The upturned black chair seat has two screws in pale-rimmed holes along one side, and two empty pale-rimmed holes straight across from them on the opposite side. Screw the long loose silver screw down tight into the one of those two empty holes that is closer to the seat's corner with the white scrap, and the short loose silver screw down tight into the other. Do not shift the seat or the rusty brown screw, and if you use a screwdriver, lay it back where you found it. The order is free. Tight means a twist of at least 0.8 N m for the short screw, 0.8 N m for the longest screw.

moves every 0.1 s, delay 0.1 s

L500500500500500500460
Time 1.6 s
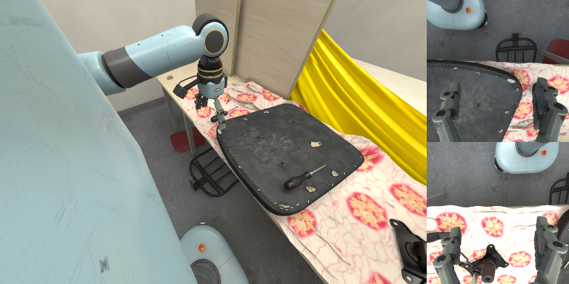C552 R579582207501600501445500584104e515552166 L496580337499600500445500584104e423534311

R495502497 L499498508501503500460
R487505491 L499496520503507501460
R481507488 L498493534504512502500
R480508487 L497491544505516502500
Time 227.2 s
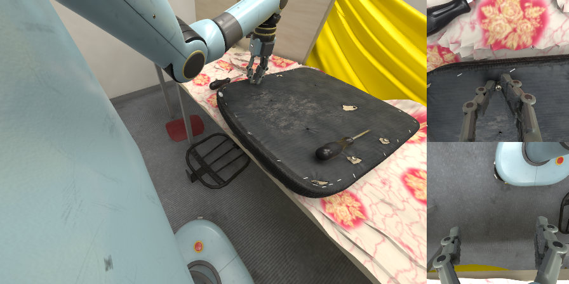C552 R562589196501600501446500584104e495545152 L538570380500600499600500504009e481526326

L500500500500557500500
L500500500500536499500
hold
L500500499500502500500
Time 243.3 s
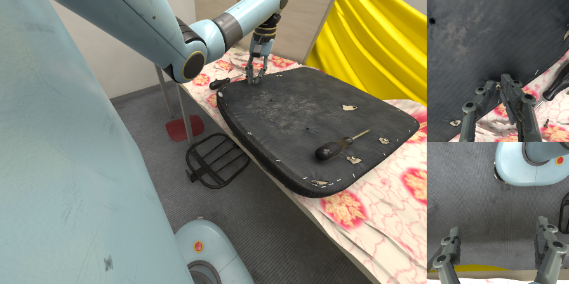C552 R562589196501600501445500584104e495545152 L538570380500600500420500560010e481526326

L499500500501561499500
L499500501501561499500
L499500501501561499500
L500500501501561499500
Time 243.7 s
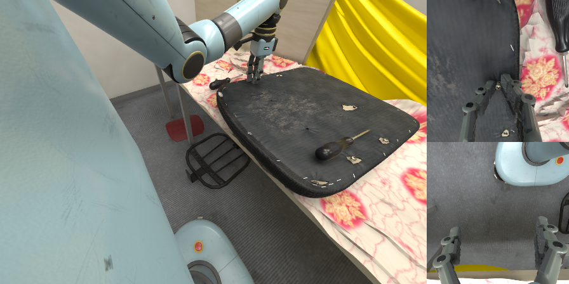C552 R562589196501600501445500584104e495545152 L538570380500600500497500600010e481526326

L500500501501561499500
L500500500501561499500
L500500500500561500500
L500500500500561500500
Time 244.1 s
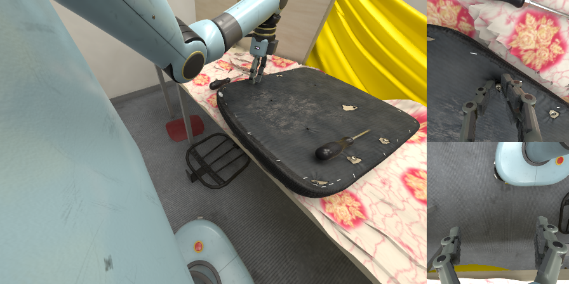C552 R562589196501600501445500584104e495545152 L538570380500600500575500566010e481526326

L500500500500561499500
L500500500500562499500
L500500500500562500500
L500500500500557500500
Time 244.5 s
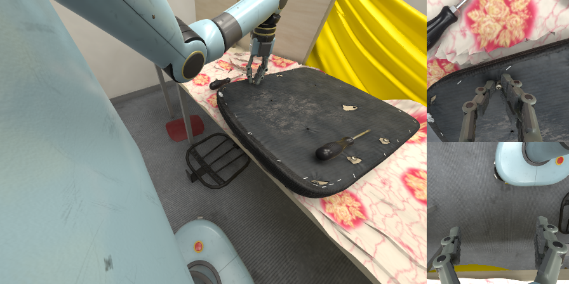C552 R562589196501600501446500584104e495545152 L538570380500600499598500482010e481526326

L500500500500536500500
L500500499500514500500
hold
hold
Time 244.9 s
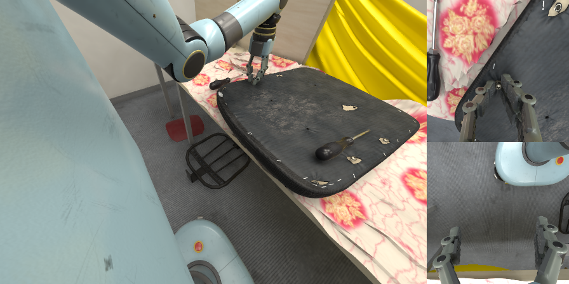C552 R562589196501600501445500584104e495545152 L538570380499600499582500443010e481526326

L500500499500476500507
L500500499500451500500
L500500500500439499500
L500500500500439500500
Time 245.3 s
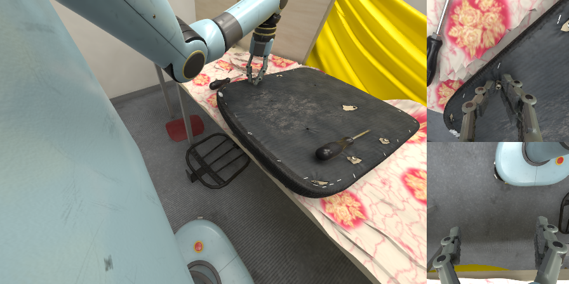C552 R562589196501600501445500584104e495545152 L538570380500600500599500484017e481526326

L500500500499439500500
L500500499499439500500
L500500500500439500500
L500500500500440500500
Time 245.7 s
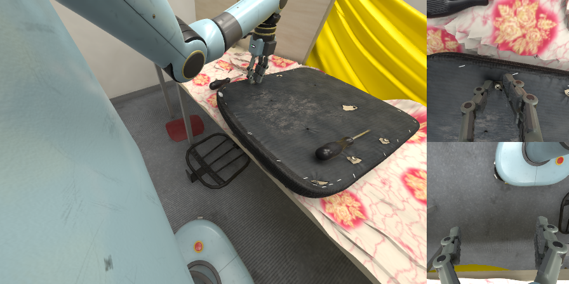C552 R562589196501600501445500584104e495545152 L538569380500600499581500559017e481526326

L500500500500440499500
L500500500500439499500
L500500500499439500500
L500500500499440500500
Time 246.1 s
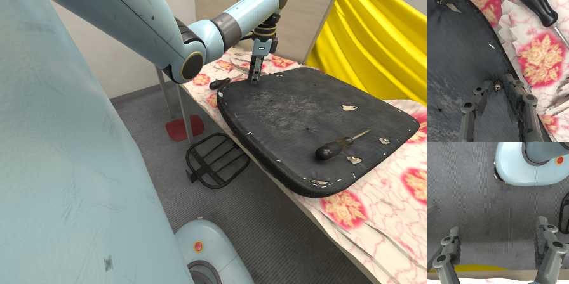C552 R562589196501600501445500584104e495545152 L538569380501600500494500600017e481527326

L500500500500440500500
L499500499500439500500
L500500499499439499500
L500500500499439499500
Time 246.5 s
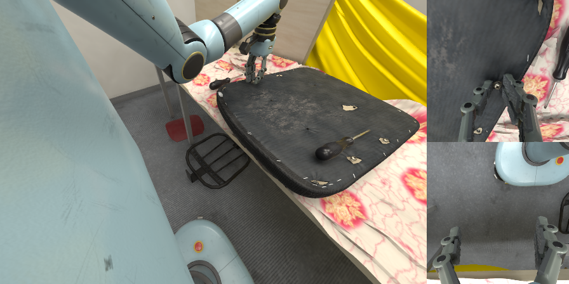C552 R562589196501600501445500584104e495545152 L538569380500600501419500558018e481527326

L500500500500439500500
L500500500500440500500
L500500499500440500500
L500500500499439499500
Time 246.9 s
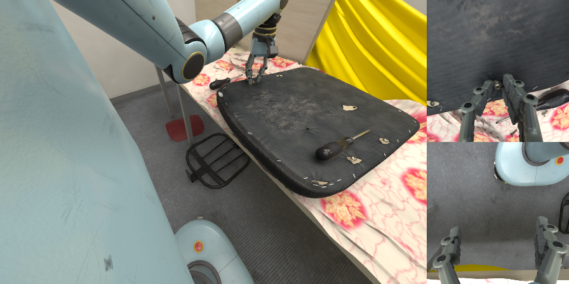C552 R562589196501600501445500584104e495545152 L538569380500600501404500474017e481527326

L500500500500439499500
L500500500500440500500
L500500499500440500500
L500500500500439500500
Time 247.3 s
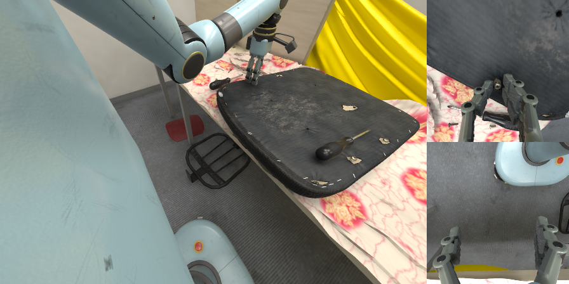C552 R562589196501600501445500584104e495545152 L538569380499600500450500413017e481527326

L500500500500439500500
L500500500500448499491
L500500500500489499500
L500500500500533500500
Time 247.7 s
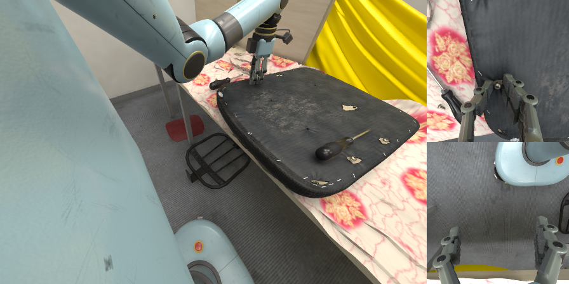C552 R562589196501600501445500584104e495545152 L538569380500600500534500406018e481526326

L500500500500556501500
L500500500501560500500
L500500500500560500500
L499500500500561500500
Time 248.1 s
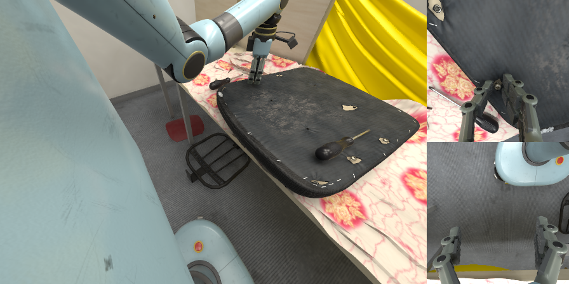C552 R562589196501600501445500584104e495545152 L538569380500600500458500409011e481526326

L499500499501561500500
L499500500501561500500
L499500500501561500497
L499500500501561500500
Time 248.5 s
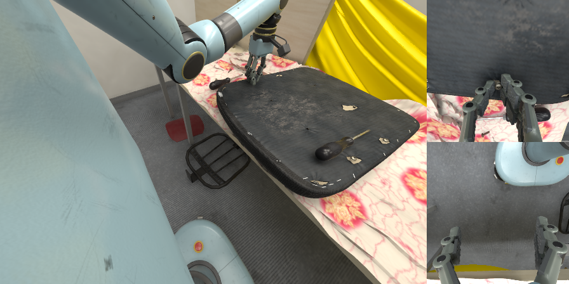C552 R562589196501600501445500584104e495545152 L538570380500600500406500465011e481526326

L499500500501561500500
L499500500501561500500
L499500500501561500500
L499500500501561500500
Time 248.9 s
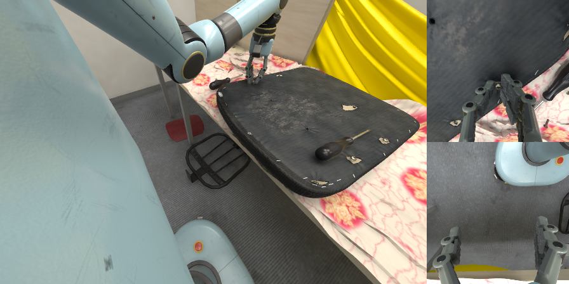C552 R562589196501600501445500584104e495545152 L538570380500600500414500551010e481527326

L499500500501561500500
L499500501501561500500
L500500501500561500500
L500500501500560500500
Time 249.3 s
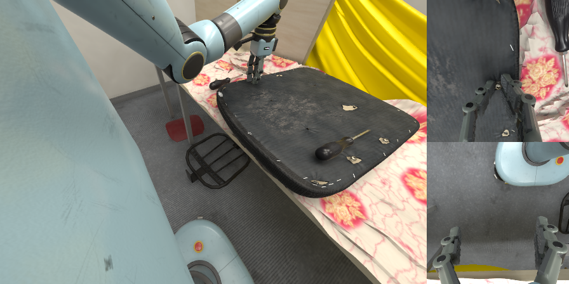C552 R562589196501600501445500584104e495545152 L538570380500600500497500600010e481526326

L500500500501560499500
L500500500501561499500
L500500500500561500500
L500500500500561500500
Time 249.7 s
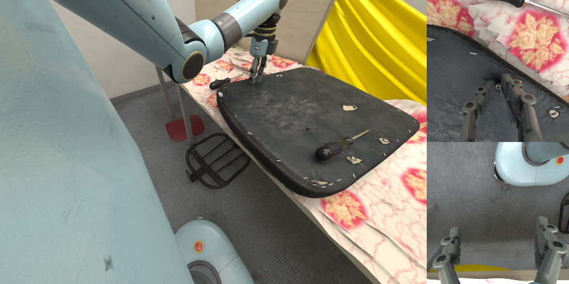C552 R562589196501600501445500584104e495545152 L538570380500600500576500565010e481526326

L500500500500561500500
L500500500500561500500
L500500500500561499500
L500500500500557499500
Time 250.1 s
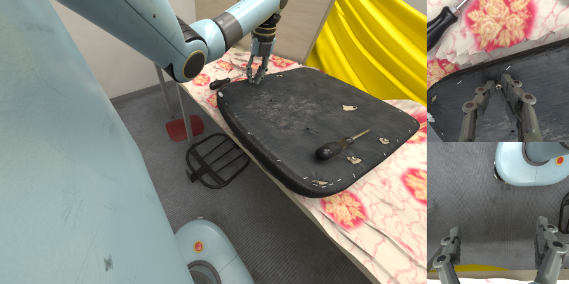C552 R562589196501600501446500584104e495545152 L538570380499600500600501493010e481526326

L500500500500536500500
L500500499500514500500
hold
hold
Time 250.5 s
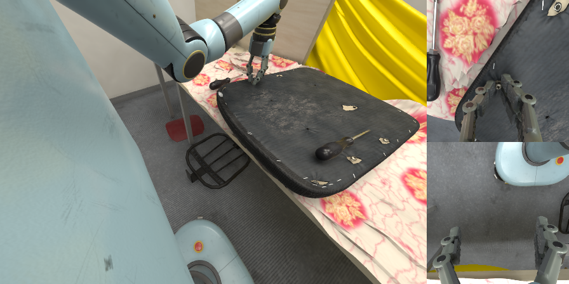C552 R562589196501600501445500584104e495545152 L538570380500600500581500442010e481526326

L500500499500475500507
L500500500500450500500
L500500500500440499500
L500500500500439499500
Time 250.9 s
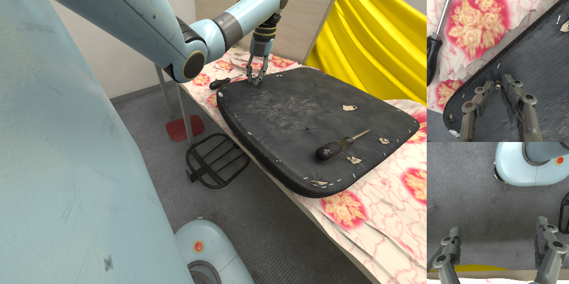C552 R562589196501600501445500584104e495545152 L538570380500600500599500484018e481526326

L500500500499439500500
L500500499499439500500
L500500499500439500500
L500500500500439500500
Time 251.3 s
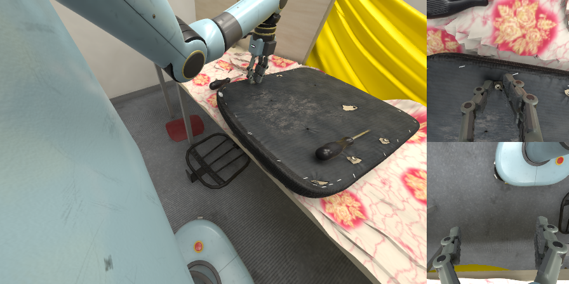C552 R562589196501600501445500584104e495545152 L538569380500600500574500567018e481526326

L500500500500440499500
L500500500500440499500
L500500500499439500500
L500501500499439500500
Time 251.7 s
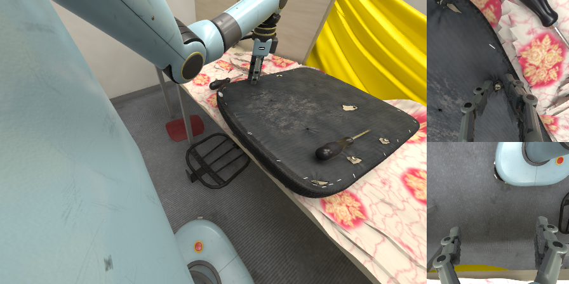C552 R562589196501600501445500584104e495545152 L538569380500600500495500600018e481527326

L500500500500439500500
L500500499500440499500
L500500500500440499500
L500500500499439500500
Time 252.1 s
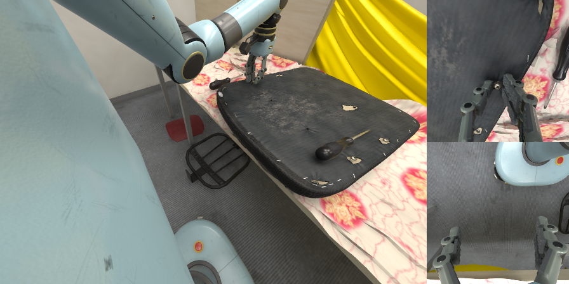C552 R562589196501600501445500584104e495545152 L538569380500600501419500559018e481527326

L500501500499439500500
L500500499500439499500
L500500499500440499500
L500500500500440500500
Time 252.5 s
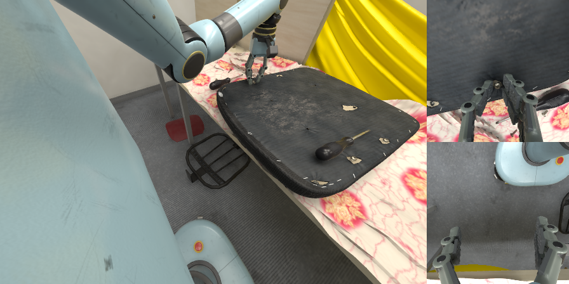C552 R562589196501600501445500584104e495545152 L538569380500600501401500484018e481527326

L500500500499439500500
L500500500500439499500
L500500500500439499500
L500500500500440500500
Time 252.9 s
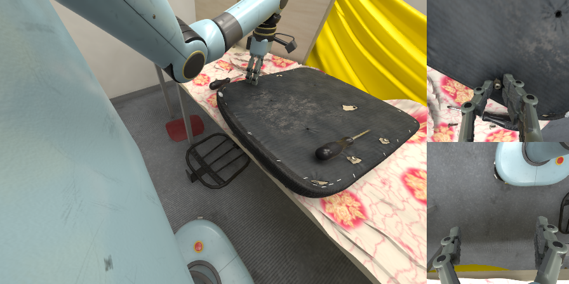C552 R562589196501600501445500584104e495545152 L538569380500600500460500408018e481526326

L500500500500440500500
L500500499500447500491
L500500500500488500500
L500500500500534500500
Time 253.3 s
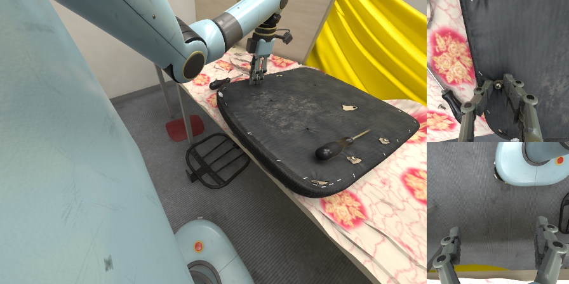C552 R562589196501600501445500584104e495545152 L538569380499600500532500405016e481526326

L500500499500557500500
L500500499500561500500
L500500499500561500497
L500500499500561500500
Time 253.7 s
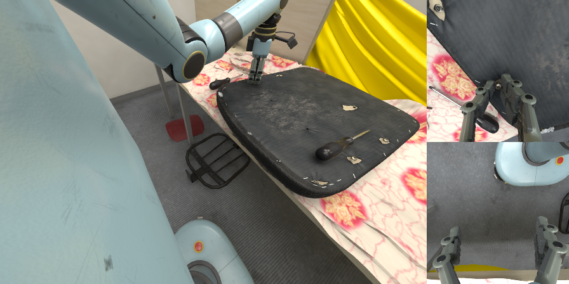C552 R562589196501600501445500584104e495545152 L538570380500600500458500409010e481526326

L499500499501560500500
L499500500501560500500
L499500500500561500500
L499500500500561501500
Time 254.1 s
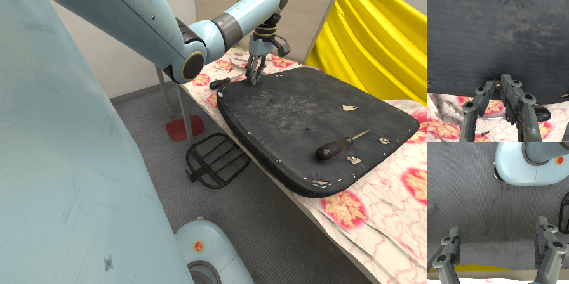C552 R562589196501600501445500584104e495545152 L538570380500600500403500476010e481526326

L499500500501561500500
L499500500501561500500
L499500500501561500500
L499500500501560500500
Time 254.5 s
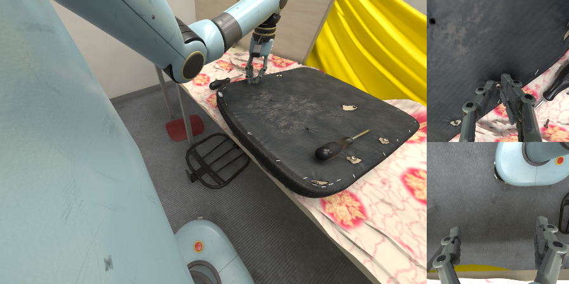C552 R562589196501600501445500584104e495545152 L538570380500600500420500561010e481526326

L499500500501560500500
L499500501501561500500
L500500501501561500500
L500500501500561500500
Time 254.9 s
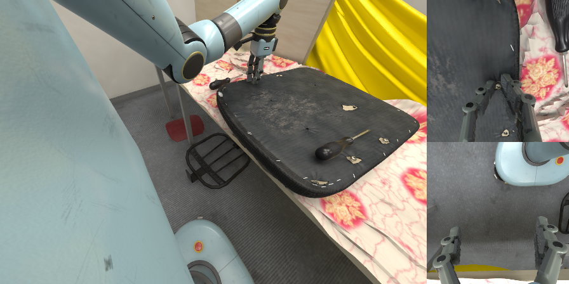C552 R562589196501600501445500584104e495545152 L538570380500600500497500600010e481527326

L500500500500561500500
L500500500501561500500
L500500500501560499500
L500500500500560500500
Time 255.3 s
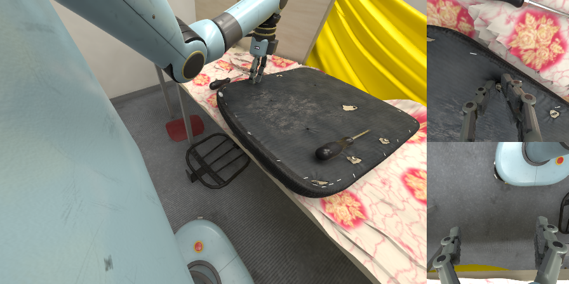C552 R562589196501600501445500584104e495545152 L538570380500600500576500565010e481527326

L500500500500561500500
L500500500500561500500
L500500500500561500500
L500500500501557500500
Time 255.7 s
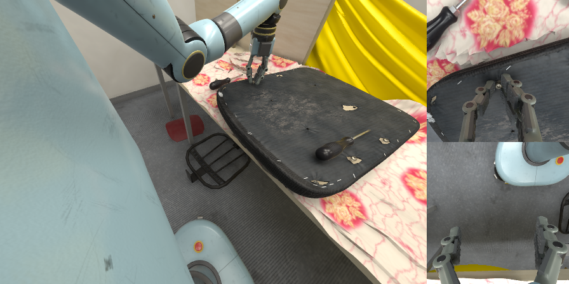C552 R562589196501600501446500584104e495545152 L538570380500600499600500493010e481526326

L500500500500536500500
L500500499500513500500
hold
hold
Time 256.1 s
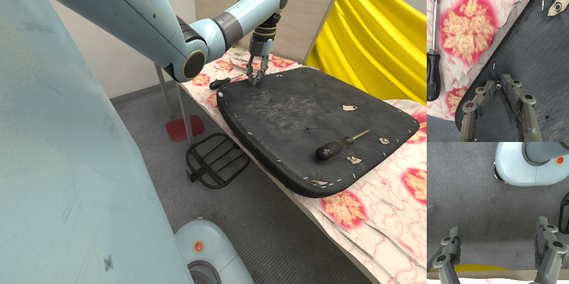C552 R562589196501600501445500584104e495545152 L538570380499600500582500442010e481526326

L500500499500475500507
L500500499499451499500
L500500500499440499500
L500500500500439500500
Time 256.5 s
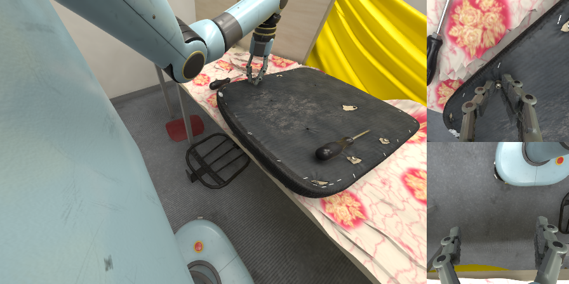C552 R562589196501600501445500584104e495545152 L538570380500600500596500473017e481526326

L500500500500439500500
L500500499499440500500
L500500500499440500500
L500500500500439500500
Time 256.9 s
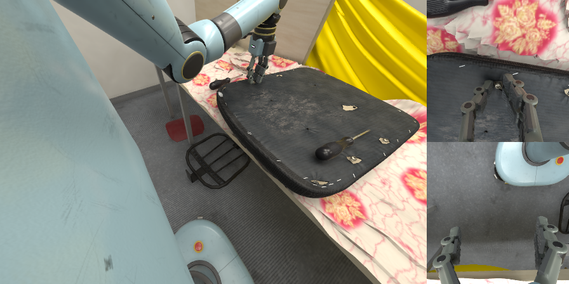C552 R562589196501600501445500584104e495545152 L538569380500600500574500567017e481526326

L500500500500439500500
L500500500499439500500
L500500500499440499500
L500500500500440500500
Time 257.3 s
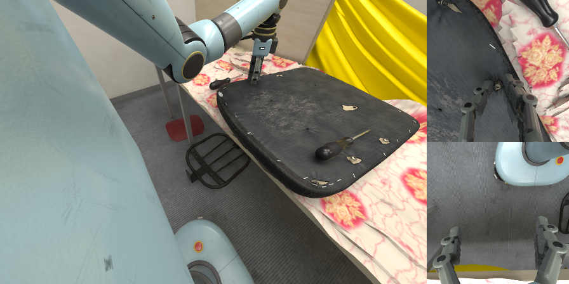C552 R562589196501600501445500584104e495545152 L538569380500600500505500600017e481526326

L499500500500439500500
L500500499500439500500
L500500500500439499500
L500500500499440499500
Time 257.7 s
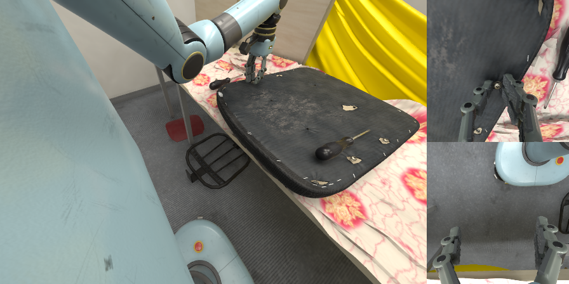C552 R562589196501600501445500584104e495545152 L538569380500600501419499558017e481527326

L500501500499440499500
L500500499499439500500
L500500499500439500500
L500500500500440500500
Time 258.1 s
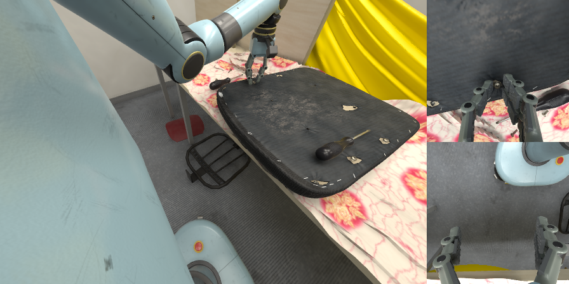C552 R562589196501600501445500584104e495545152 L538569380500600500404500473017e481527326

L500500500500440499500
L500500500500439499500
L500500500500439500500
L500500500499439500500
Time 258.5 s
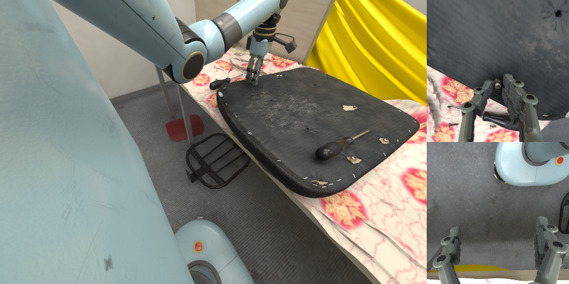C552 R562589196501600501445500584104e495545152 L538569380500600500460500408017e481526326

L501500500499439500500
L500500500500448500491
L500500500501489500500
L499500500501533500500
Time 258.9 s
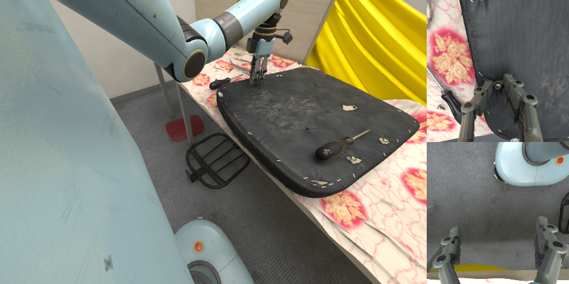C552 R562589196501600501445500584104e495545152 L538569380499600499532500405017e481526326

L500500499500556500500
L500500499500561500500
L500500499500561500500
L499500499500561501500
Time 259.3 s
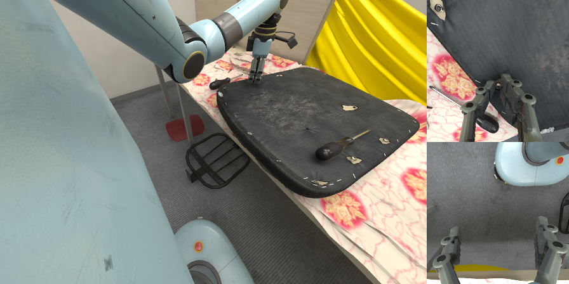C552 R562589196501600501445500584104e495545152 L538569380500600500468500405010e481526326

L499500499500561501500
L499500500500561500500
L499500500500560500500
L499500500501560500500
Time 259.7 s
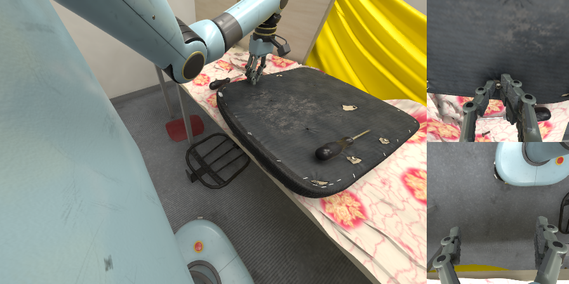C552 R562589196501600501445500584104e495545152 L538569380500600500403500476010e481527326

L499500500501561501500
L499500500501561501500
L499500500500560501500
L499500500500560500500
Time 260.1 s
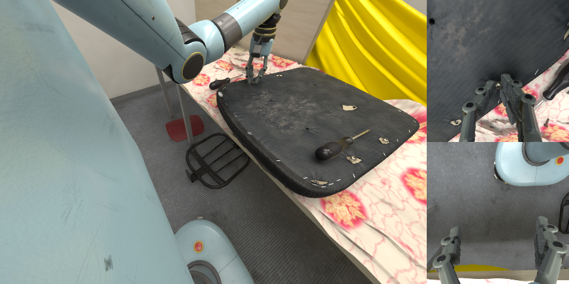C552 R562589196501600501445500584104e495545152 L538569380500600501421500561010e481527326

L499500500500561500500
L499500500501561500500
L500500501501560500500
L500500501501560500500
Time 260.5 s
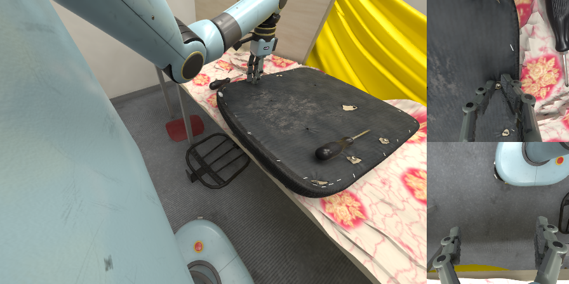C552 R562589196501600501445500584104e495545152 L538569380501600500486500599010e480527326

L500500500501561500500
L500500500501561500500
L500500500501561501500
L500500500501560501500
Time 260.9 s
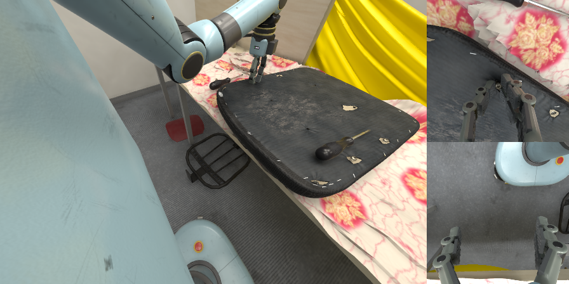C552 R562589196501600501445500584104e495545152 L538570380501600500576500565010e481526326

L500500500500560500500
L500500500500561500500
L500500500500561500500
L500500500500557500500
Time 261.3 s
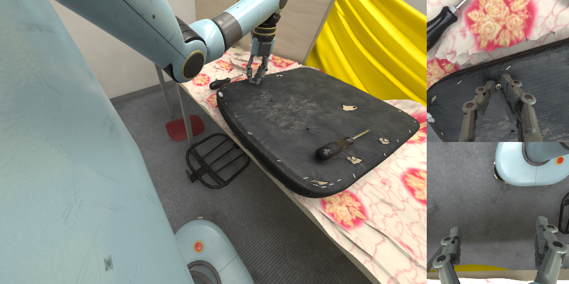C552 R562589196501600501446500584104e495545152 L538570380500600499598500482010e481526326

L500500500500536500500
hold
L500500499500502500500
hold
